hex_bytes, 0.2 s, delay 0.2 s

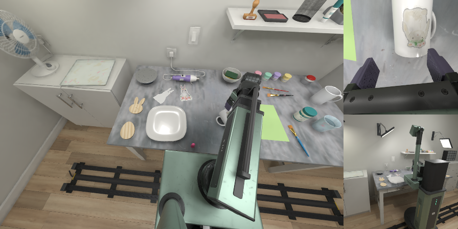R 388 578 419, 3 100 -10, -94 -1 -34, 94. Base. Head 6 59. Camera 698, 0 85 52, 100 0 0

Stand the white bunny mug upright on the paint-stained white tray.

8858518167FC802844013800800800800800
